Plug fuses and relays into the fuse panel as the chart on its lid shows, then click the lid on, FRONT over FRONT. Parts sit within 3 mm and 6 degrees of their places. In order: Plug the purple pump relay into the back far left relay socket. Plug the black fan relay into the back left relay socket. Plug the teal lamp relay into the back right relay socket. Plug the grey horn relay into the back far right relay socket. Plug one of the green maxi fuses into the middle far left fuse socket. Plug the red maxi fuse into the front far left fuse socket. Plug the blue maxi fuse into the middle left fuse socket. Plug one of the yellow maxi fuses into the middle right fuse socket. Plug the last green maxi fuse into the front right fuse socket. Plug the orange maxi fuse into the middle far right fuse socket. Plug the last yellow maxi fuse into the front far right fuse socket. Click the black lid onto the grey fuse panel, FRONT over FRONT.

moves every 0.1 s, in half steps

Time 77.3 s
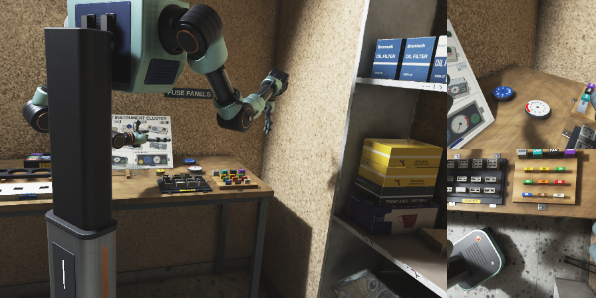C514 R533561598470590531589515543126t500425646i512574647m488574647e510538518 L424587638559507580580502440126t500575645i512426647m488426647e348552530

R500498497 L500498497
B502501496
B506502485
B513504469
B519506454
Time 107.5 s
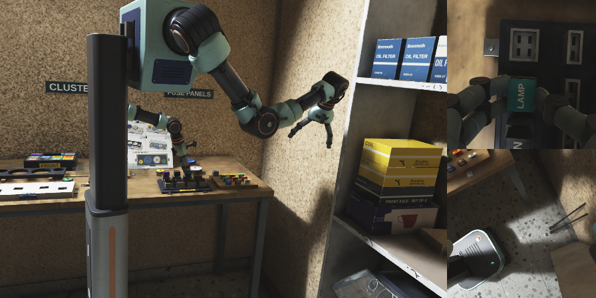C514 R585561560488590542599515497126t500425646i512574647m488574647e527538500 L463625635531594515532504405017t500517644i512483646m488483646e377542599

L497524498t500461474
L496528499
L497532500
L497536500
L500500503499500502500
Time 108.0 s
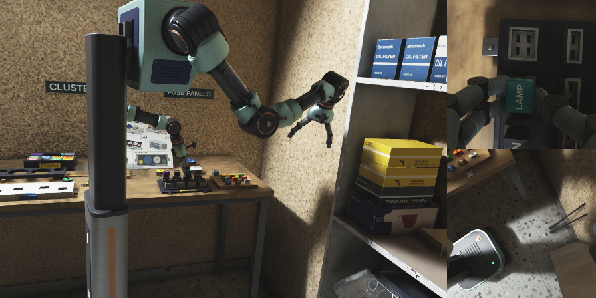C514 R584561560488590542599515497126t500425646i512574647m488574647e528538500 L463627634531594516532505405016t500516643i512482645m488482646e377543598

L500496503t500463476i500534483
hold
hold
hold
hold
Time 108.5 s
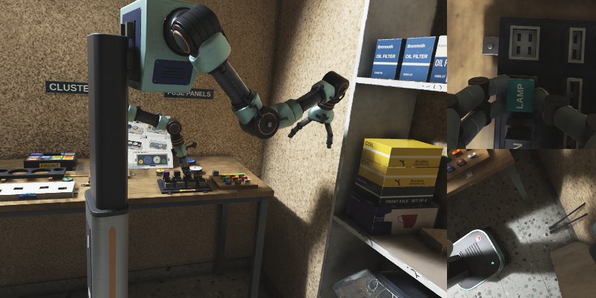C514 R585561560488590542599515497126t500425646i512574647m488574647e528538500 L463627635530594515532505405017t500516643i512482646m488483646e377542598

L500496500500498500500t500475487i500521491m500522491
L498498499t500495498i500504499m500504499
L498498499500500500500t500501500i500499500m500499500
Lt500502500i500498500m500498500
L498496499t500503500i500497500m500497500
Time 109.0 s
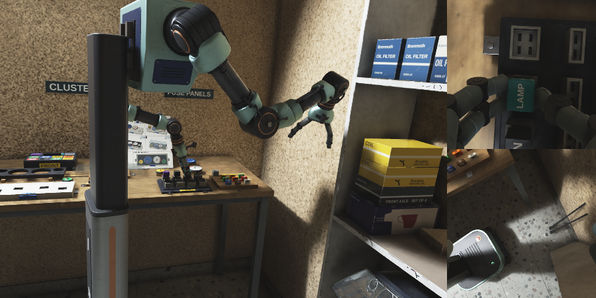C514 R585561561488590542599515497126t500425646i512574647m488574647e527538500 L463626635530594515533504406022t500519644i512480646m488481647e377542598

L498492499
L500476497
L503460500t500501500i500498500m500498500
L521458512t500502501i500497500m500496500
L545466527498500499500t500503501
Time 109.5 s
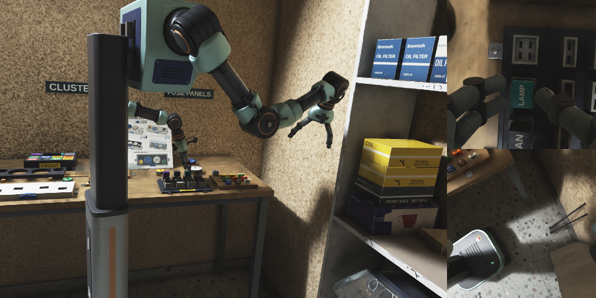C514 R585561561488590542599515497126t500425646i512574647m488574647e527538500 L465620636530594515533504406027t500522644i512477646m488477647e376540603

L567480540497502498500t500503501
L579492548t500503501
L583498548
L580498546498500499500
L577500544497500498500
